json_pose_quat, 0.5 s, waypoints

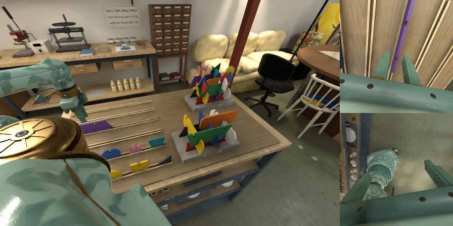R 353 -289 293, 0 0 -100, 0 -100 0, 110. L 139 630 128, 1 0 -100, 45 89 0, 26. Base. Head 46 41. Camera 117 61 523, 52 54 -66, 72 -69 0
{"right": {"position": [0.353, -0.289, 0.293], "rotation": [0.000, -1.000, 0.000, 0.000], "gripper": 0.110}, "left": {"position": [0.139, 0.630, 0.128], "rotation": [0.005, 0.230, 0.973, -0.001], "gripper": 0.026}, "base": [0.000, 0.000, 0.000], "head": [0.803, 0.715]}

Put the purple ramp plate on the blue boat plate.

{"left": {"position": [0.127, 0.643, 0.109], "rotation": [0.001, 0.230, 0.973, 0.002]}}
